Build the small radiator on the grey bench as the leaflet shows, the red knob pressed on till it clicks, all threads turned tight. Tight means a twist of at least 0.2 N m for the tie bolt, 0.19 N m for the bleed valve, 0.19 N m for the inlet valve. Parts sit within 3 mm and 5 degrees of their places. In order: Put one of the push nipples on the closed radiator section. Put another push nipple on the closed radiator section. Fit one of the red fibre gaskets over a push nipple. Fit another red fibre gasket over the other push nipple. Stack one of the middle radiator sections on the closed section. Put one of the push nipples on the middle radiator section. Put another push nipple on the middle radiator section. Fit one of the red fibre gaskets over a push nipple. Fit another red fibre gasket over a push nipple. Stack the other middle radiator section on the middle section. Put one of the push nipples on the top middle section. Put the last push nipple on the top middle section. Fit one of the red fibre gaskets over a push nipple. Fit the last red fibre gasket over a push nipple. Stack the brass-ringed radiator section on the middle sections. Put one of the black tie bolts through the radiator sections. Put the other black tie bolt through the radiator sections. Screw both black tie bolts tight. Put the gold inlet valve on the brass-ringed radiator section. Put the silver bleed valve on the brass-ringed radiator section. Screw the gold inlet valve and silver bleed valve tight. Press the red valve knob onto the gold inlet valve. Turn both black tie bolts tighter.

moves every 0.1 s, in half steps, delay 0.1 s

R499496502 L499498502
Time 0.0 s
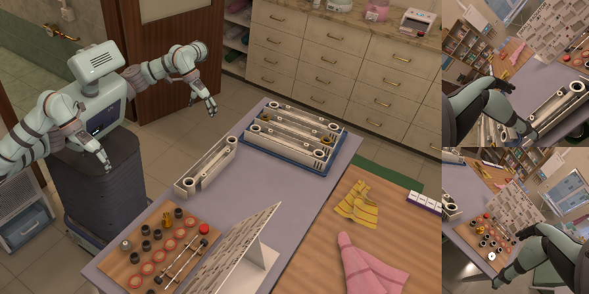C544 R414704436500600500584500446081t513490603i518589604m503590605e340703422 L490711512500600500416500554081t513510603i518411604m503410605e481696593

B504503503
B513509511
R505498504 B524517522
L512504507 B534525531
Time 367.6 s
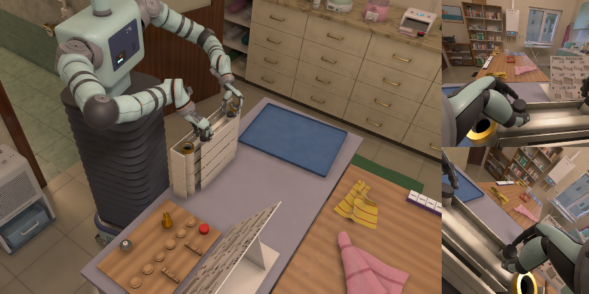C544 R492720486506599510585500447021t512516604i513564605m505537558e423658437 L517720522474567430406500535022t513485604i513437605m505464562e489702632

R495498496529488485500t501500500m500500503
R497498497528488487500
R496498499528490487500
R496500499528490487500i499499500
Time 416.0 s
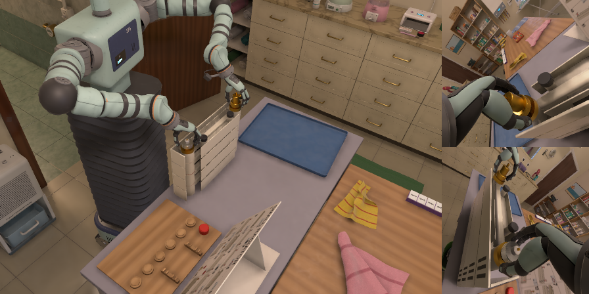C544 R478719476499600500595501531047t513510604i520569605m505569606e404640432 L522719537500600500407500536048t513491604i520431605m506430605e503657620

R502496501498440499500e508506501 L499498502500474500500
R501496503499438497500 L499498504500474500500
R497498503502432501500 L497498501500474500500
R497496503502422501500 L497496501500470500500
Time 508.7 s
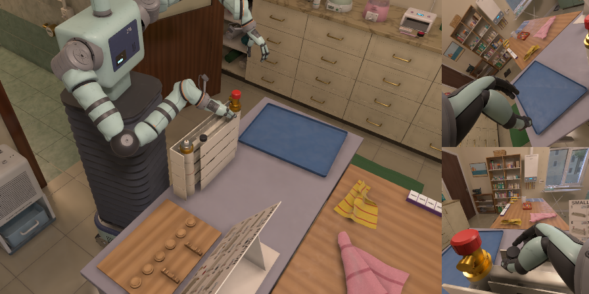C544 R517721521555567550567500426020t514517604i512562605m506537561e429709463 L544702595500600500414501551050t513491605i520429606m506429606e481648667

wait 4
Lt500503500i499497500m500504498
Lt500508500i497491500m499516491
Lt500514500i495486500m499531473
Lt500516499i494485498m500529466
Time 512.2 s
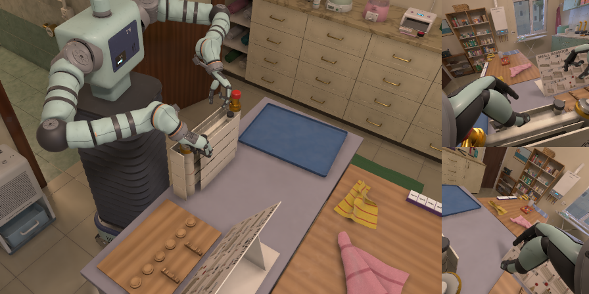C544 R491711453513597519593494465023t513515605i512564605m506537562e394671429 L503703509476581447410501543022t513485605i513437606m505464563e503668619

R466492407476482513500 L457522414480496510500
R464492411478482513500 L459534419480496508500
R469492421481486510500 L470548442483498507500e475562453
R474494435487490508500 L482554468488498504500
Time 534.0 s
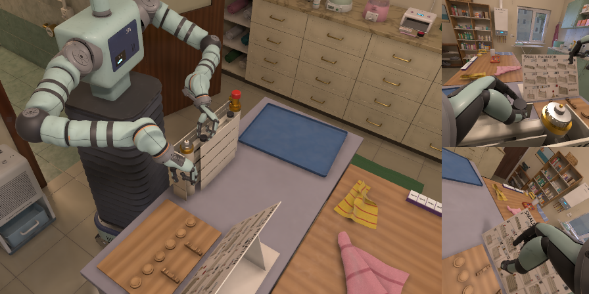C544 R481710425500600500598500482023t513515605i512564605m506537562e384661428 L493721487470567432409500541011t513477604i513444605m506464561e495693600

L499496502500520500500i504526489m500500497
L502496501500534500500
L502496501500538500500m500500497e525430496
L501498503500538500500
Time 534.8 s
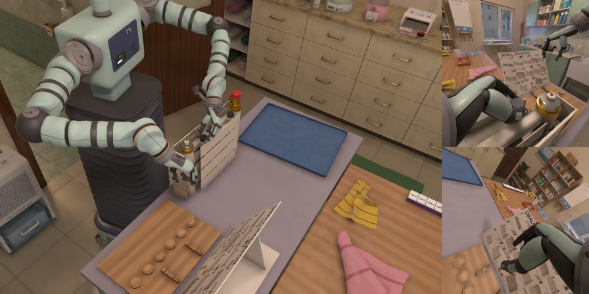C544 R481710425500600500598500482023t513515605i512564605m506537562e384661428 L492722486445567450433499574008t515474604i512444605m506464555e501667595

hold
L502494511
hold
hold
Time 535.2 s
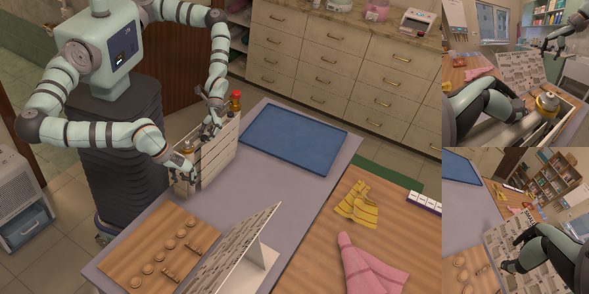C544 R481710425500600500598500482023t513515605i512564605m506537562e384661428 L493722486444567451434500575009t516476604i513445605m506463553e500660591

Lt498474489i504525489
hold
L498496506
hold
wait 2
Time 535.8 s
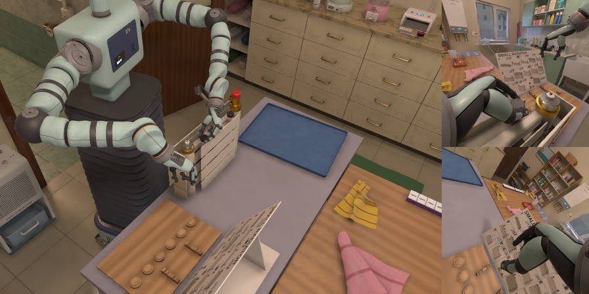C544 R481710425500600500598500482023t513515605i512564605m506537562e385661428 L493722486444567451434500575009t516476604i515446605m506463553e500660591

Lt498475490i502523490
Lt499488496i501511496
Lt501501500i499499500
Lt501502500i498497500
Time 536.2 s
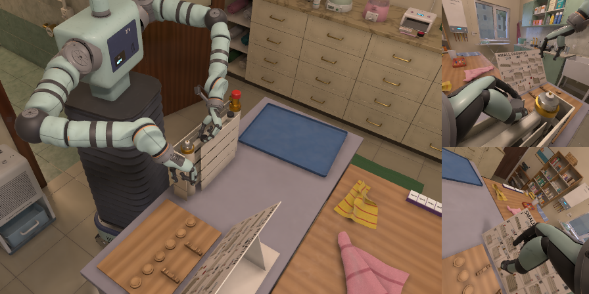C544 R481710425500600500598500482023t513515605i512564605m506537562e384661428 L493721485444567451434500575008t514475604i517447605m506463553e500660591

Lt501502500i499497500
Lt500502500i499498500
Lt500502500i500497500
Lt499505500i499495500m500501504
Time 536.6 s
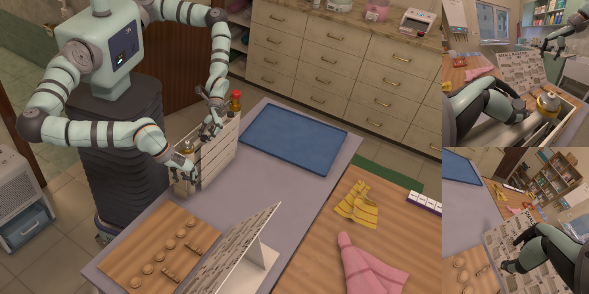C544 R481710425500600500598500482023t513515605i512564605m506537562e385661428 L494721486444567451434500575014t516479604i515443605m506463553e500659591

Lt498505500i499495500m500501506
Lt497503500i498497500m500501506
Li499500500m499500505
Li499501500m499500504
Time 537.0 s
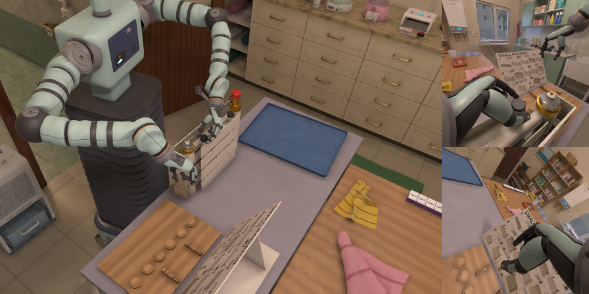C544 R481710425500600500598500482023t513515605i512564605m506537562e384661428 L493721486444567451434500575021t514484604i514438605m506464558e500659591

hold
Lt500499500
hold
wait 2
L490498505500490500500
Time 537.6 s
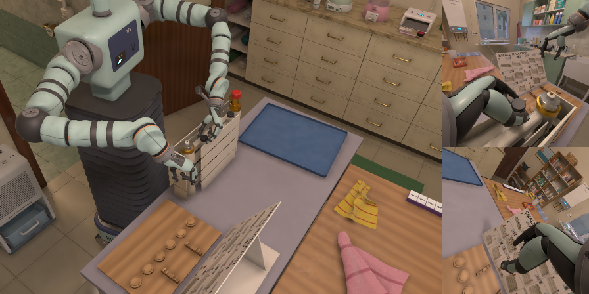C544 R481710425500600500598500482023t513515605i512564605m506537562e384661428 L493721486444567451434500575020t513483604i513438605m505464562e500659591

L495496509500476500500
L509492512499466497500
L502494507498464499500
L497496503498462499500
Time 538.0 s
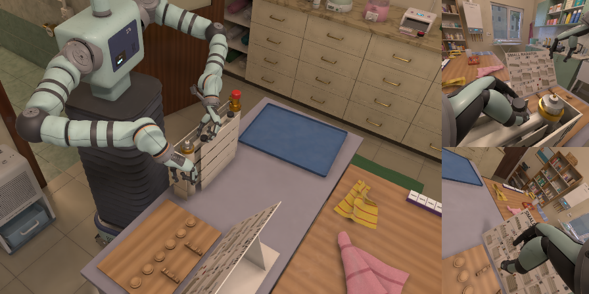C544 R481710425500600500598500482023t513515605i512564605m506537562e384661428 L493721487454567442421500562020t513483604i513439605m505464562e500679599

L495498502500462500500
L495498502500470500500
L497496503498484499500
hold
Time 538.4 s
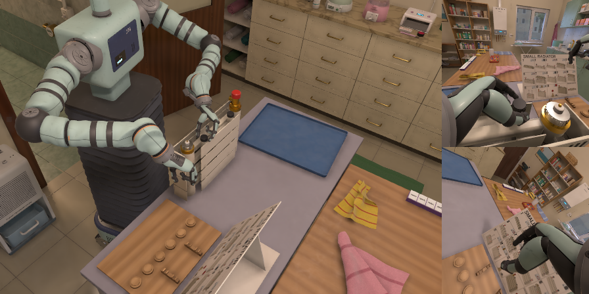C544 R481710425500600500598500482023t513515605i512564605m506537562e384661428 L493721486470567432409500541020t513483604i513439605m505464562e495692600

hold
L499498504t500495500i500504500
hold
Li500504500
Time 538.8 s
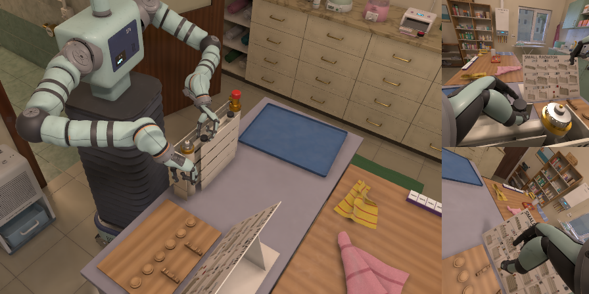C544 R481710425500600500598500482023t513515605i512564605m506537562e384661428 L494721487471567432408500540017t513481604i513440605m505464562e494694600

Lt500496500i500504500
Lt500497499i500503499
Lt501487496i502513496m500500499
Lt502477492i503522492m500500497
Lt503474490i504526490
L499496502500508500500m500500497
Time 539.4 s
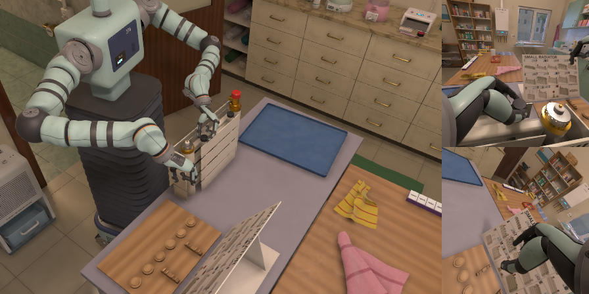C544 R481710425500600500598500482023t513515605i512564605m506537562e384661428 L493721486470567432408500540011t513477604i513443605m505464560e494694600

L501498503500524500500t503474490m500500497
L503498503500534500500
L501498503500538500500t501477491i504522491m500500497
L499498502500536500500t501474490i505525490
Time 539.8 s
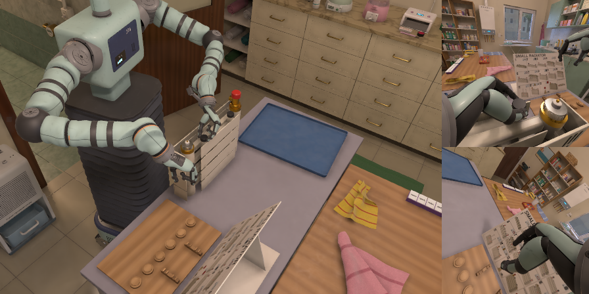C544 R481710425500600500598500482023t513515605i512564605m506537562e384661428 L493721486458567439418500557010t515476604i512444605m505464557e497688601

L499496502502532501500m500500497
L497496503502530501500t499475490
L502494505500520500500m500499498
L505494508
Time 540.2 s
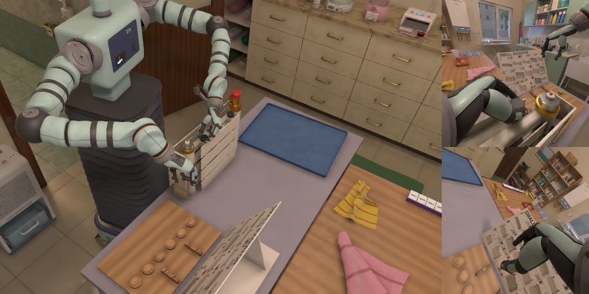C544 R481710425500600500598500482023t513515605i512564605m506537562e384661428 L493722486445567451433500574009t515475604i512445604m505464554e501670596

hold
L503494510
hold
Lt498475489m500499499
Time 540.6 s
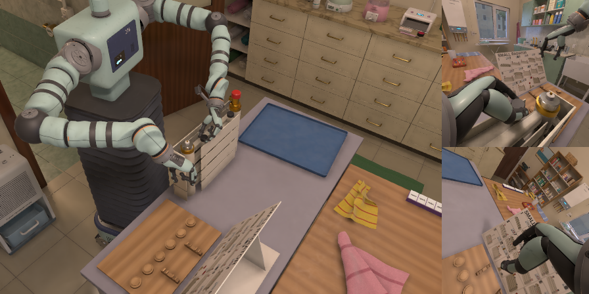C544 R481710425500600500598500482023t513515605i512564605m506537562e384661428 L493721486444567451434500575010t516476604i513445604m505463553e501665593

hold
hold
L499496504
Lt497475489
L500496506
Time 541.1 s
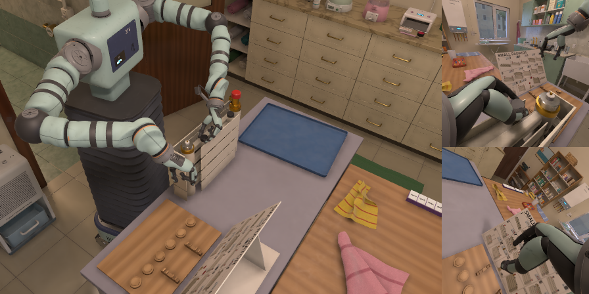C544 R481710425500600500598500482023t513515605i512564605m506537562e385661428 L493722485444567451434500575010t515476604i513446604m505462552e501665593

hold
Lt497479492i504519493
Lt498492498i501507498
Lt500501500i500499500
Lt500501500
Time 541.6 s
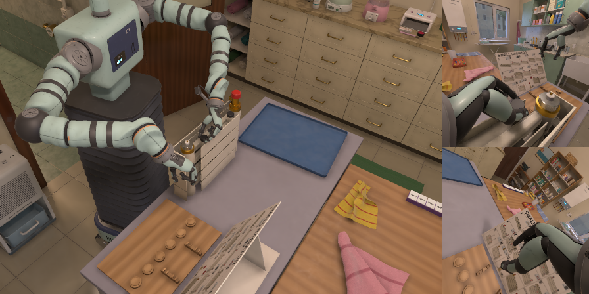C544 R481710425500600500598500482023t513515605i512564605m506537562e385661428 L493722485444567451434500575011t515477604i514446605m505462552e501665593

Lt500501500i499498500
Lt500501500i500498500
Lt500503500i500496500
hold
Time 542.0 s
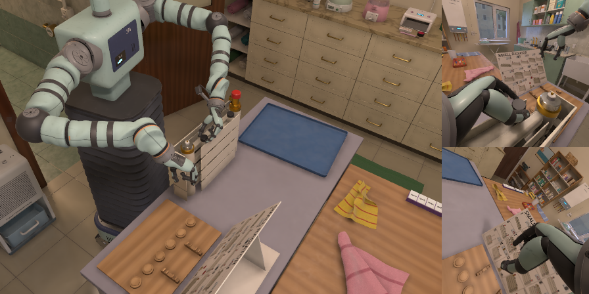C544 R481710425500600500598500482023t513515605i512564605m506537562e384661428 L494721486444567451434500575015t516480605i513443605m505462552e501665593

Li500498500
Lt499502500m500501504
Lt498501500i500499501m500501505
hold
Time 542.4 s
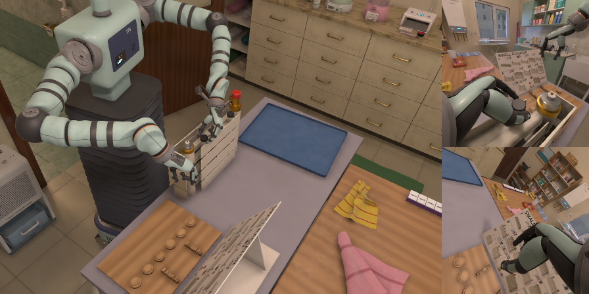C544 R481710425500600500598500482023t513515605i512564605m506537562e384661428 L493721486444567451434500575019t516483604i513440605m505463554e501665593

Lt498500500m500500505
Li500499500m500500505
Lt499500500m500500502
Lt499500500m500500502
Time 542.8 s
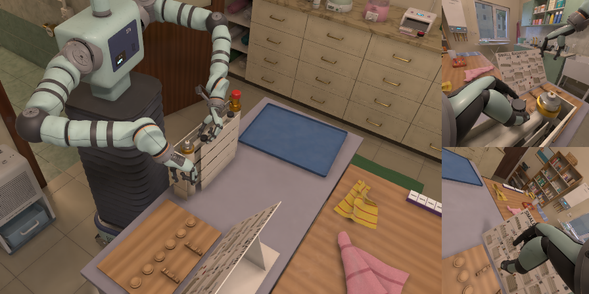C544 R481710425500600500598500482023t513515605i512564605m506537562e384661428 L493721486444567451434500575020t513483604i513439606m505463560e501665593

Lm500500502
Lm500500502
hold
L496498505
L495498507500492500500e501502504
L495496509500484500500e502526518
L497494509498482499500e501556528
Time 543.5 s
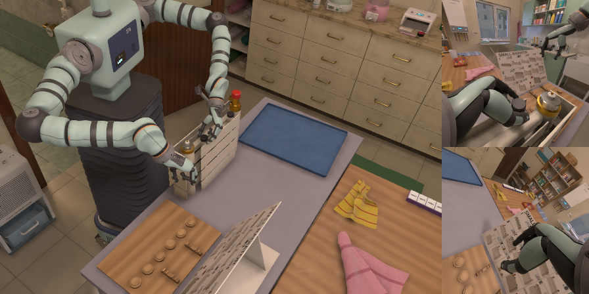C544 R481710425500600500598500482023t513515605i512564605m506537562e384661428 L493722486445567450432500574020t513483604i513438605m505463562e501665594

L499494508498480499500e495570526
L499496508500474500500e487578523
L498498506500466500500e480578514
L496498505498462499500
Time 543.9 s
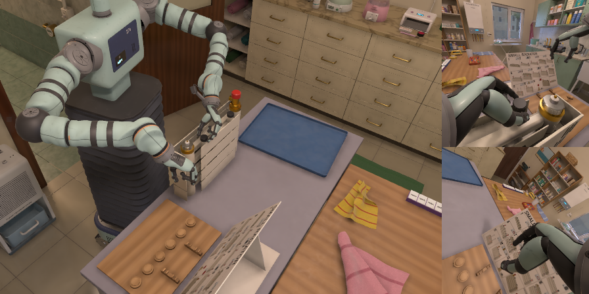C544 R481710425500600500598500482023t513515605i512564605m506537562e384661428 L493721487454567442421500562020t513483604i513438605m505463562e500679600

L494496504498464499500
L495498502500478500500
L497498501500492500500
hold
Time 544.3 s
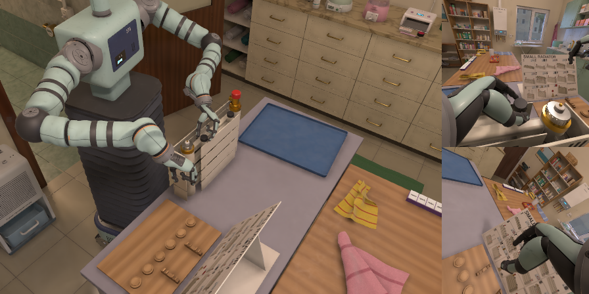C544 R481710425500600500598500482023t513515605i512564605m506537562e384661428 L494721487470567432409500541020t513483604i513438605m505463562e495691600

Lt500498500i500503500
Lt500495500i500506500
hold
L499496504t500495500i500506500
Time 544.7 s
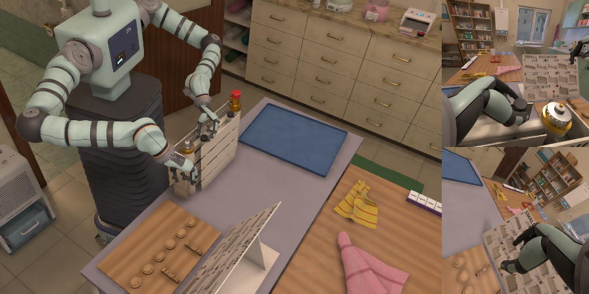C544 R481710425500600500598500482023t513515605i512564605m506537562e384661428 L494721487470567432408500540018t513482604i513440606m505463562e495692600

Lt500496500i500501500
Lt500497499i500506499
Lt501486496i502516495m500500498
Lt502477492i504526490m500500497
L497498503500502500500t503473490i505528488
L499498502500514500500t503473489i505528488m500500497
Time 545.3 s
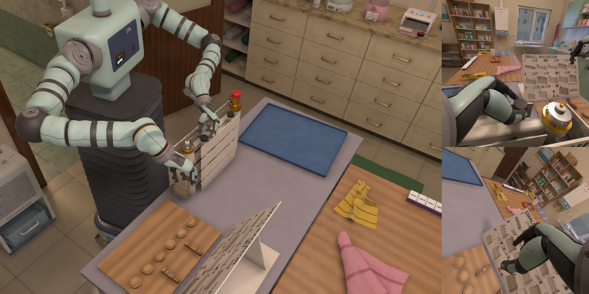C544 R481710425500600500598500482023t513515605i512564605m506537562e384661428 L494721487470567432409500541011t513477604i513444605m505463560e495692600

L499498502500530500500
L500496500500536500500m500500497
L498496499500538500500e522424487
L496496499500534500500
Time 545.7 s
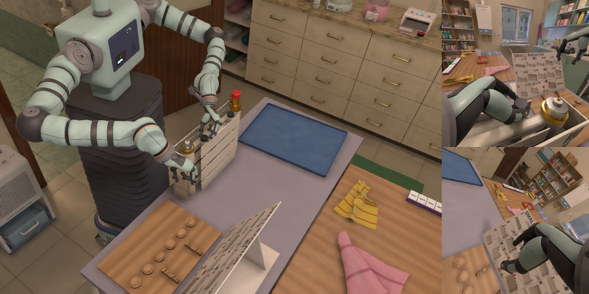C544 R481710425500600500598500482023t513515605i512564605m506537562e384661428 L494721487456567440419500559011t515476604i512444605m505463557e498684601

L491498497499530502500t500474490m500500498e511400459
L490498498499528502500
L497494501
L499494502501502498500t500475490m500499498
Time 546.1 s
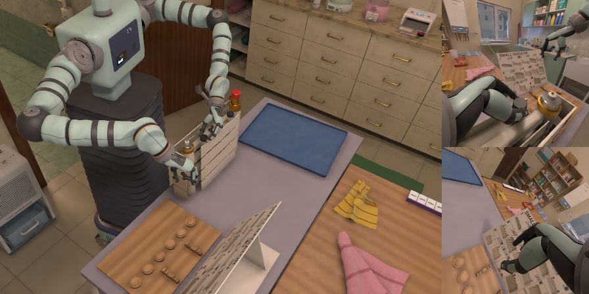C544 R481710425500600500598500482023t513515605i512564605m506537562e384661428 L494721487444566451434500575011t515477604i512444605m505463555e501661593

hold
L495496507
hold
hold
